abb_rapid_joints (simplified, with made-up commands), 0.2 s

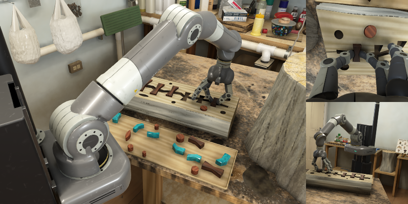R joints -6 55 14 65 -32 76 -125, 724 170 137, -6 2 -100, -54 84 5, 13, tips 0 -20 176, 30 96 176, 0 16 178, -30 97 176. Torso joints 843. Base. Camera -34 -510 794, 43 70 -57, 85 -52 0
MoveAbsJ [-6.4,55.3,13.7,64.7,-31.8,75.8,-124.6], v10, fine, tool0;
g_MoveTo 12.9;
Set_thumb [0.0,-19.9,175.6];
Set_index [30.3,96.1,176.0];
Set_middle [0.0,16.3,177.7];
Set_ring [-30.3,96.8,175.9];
Set_torso [842.9];
Set_base [0.0,0.0,0.0];

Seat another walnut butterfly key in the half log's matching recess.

MoveAbsJ [-6.2,54.6,13.7,65.1,-31.9,76.1,-124.9], v30, fine, tool0;
g_MoveTo 29.7;
Set_thumb [0.0,-30.5,175.6];
Set_index [30.3,108.6,169.0];
Set_middle [0.0,28.4,177.7];
Set_ring [-30.3,108.8,169.4];
